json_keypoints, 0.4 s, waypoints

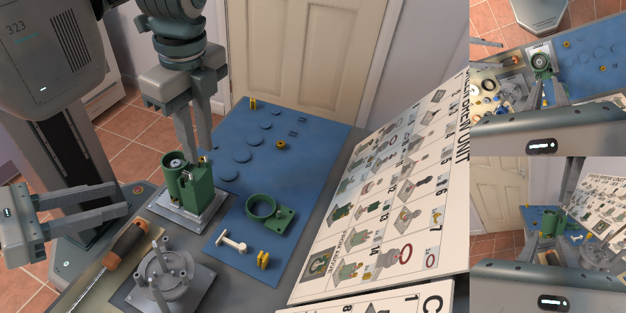R 434 -191 99, 39 86 -34, 91 -42 0, 46. L 537 -69 160, 0 0 -100, 14 99 0, 26. Camera 808 -386 538, -38 61 -70, 87 49 -4
{"right": {"points": [387.0, -293.5, 139.6, 404.0, -177.1, 99.0, 463.9, -204.5, 99.1]}, "left": {"points": [537.6, -69.2, 280.2, 540.7, -46.3, 160.2, 534.1, -91.8, 160.2]}}

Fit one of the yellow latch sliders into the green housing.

{"right": {"points": [387.8, -293.7, 139.1, 404.8, -177.3, 98.5, 464.8, -204.7, 98.5]}, "left": {"points": [608.4, -97.5, 248.0, 624.5, -81.5, 128.0, 592.0, -113.9, 128.1]}}
